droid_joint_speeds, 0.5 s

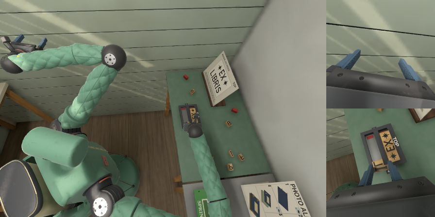R joints 112 59 -108 122 -94 51 16, 734 -191 955, 43 40 -81, 75 -66 8, 41. L joints 129 -7 54 142 121 95 -106, 241 670 1345, 67 74 -7, 73 -67 -10, 110. Torso joints 511. Base. Camera 298 -349 1947, 32 33 -89, 76 -65 4

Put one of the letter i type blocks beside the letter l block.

[-0.13, -0.16, 0.02, -0.11, 0.02, -0.10, -0.19, 0.72, 0.00, 0.00, -0.01, 0.00, -0.01, 0.00, 0.00, 0.00, 0.000, 0.000, 0.000, -0.002]
